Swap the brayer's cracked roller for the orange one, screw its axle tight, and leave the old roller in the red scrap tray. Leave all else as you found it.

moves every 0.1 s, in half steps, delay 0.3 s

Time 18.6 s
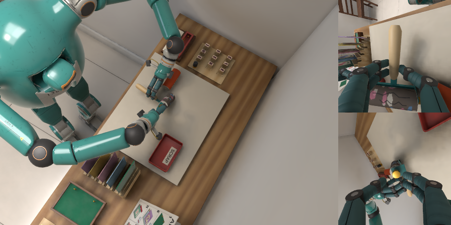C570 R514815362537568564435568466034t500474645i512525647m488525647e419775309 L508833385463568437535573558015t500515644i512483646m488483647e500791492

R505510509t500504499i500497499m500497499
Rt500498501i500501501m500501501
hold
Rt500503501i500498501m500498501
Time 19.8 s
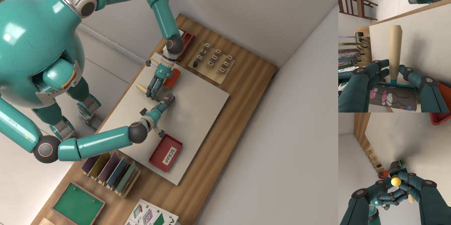C570 R516819366538566565435569467011t500487644i512515645m488514645e421778312 L508833385464568436536573558015t500515644i512483646m488483647e499791492

hold
R500500500483470472500
R500500500465440442500
R499500498460428431500e501508502
R499498498457426430500
R500498500457428430500
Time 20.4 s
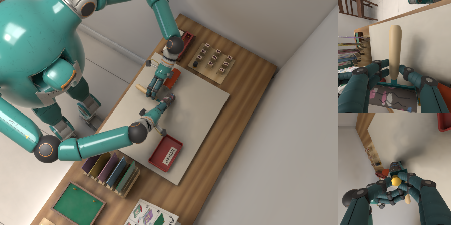C570 R516820366538566565460575447010t500487644i512514645m488514645e421779312 L508833385464568436536573558015t500515644i512483646m488483647e500791492

R500498500459428429500
R499500498459428429500
R501498497459428429500
R501498497457428430500e501502502 L499500503500500500500
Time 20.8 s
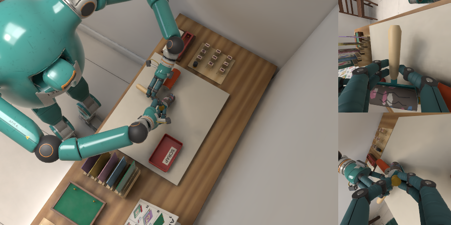C570 R516820366538566565533556424010t500486644i512514645m488514645e420781313 L508833385464568436535573558015t500515644i512483646m488483647e500791492

R501498497457428430500
R499498498457428430500t500522489i500482492m500482492
R499498498459428429500t500521490m500483493
R501498497459426429500t500520490i500483493m500484493
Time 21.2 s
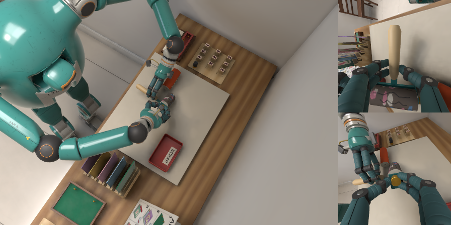C570 R516820366538566565582509443010t500486644i512514645m488513645e420782314 L508833385464568436535574558015t500515645i512483646m488483646e500791492

R501498497457426430500i500484493m500485493
R500498500457428430500t500519491m500485494e500500500
R500496500459428429500i500485494m500486494
R499498498459428429500
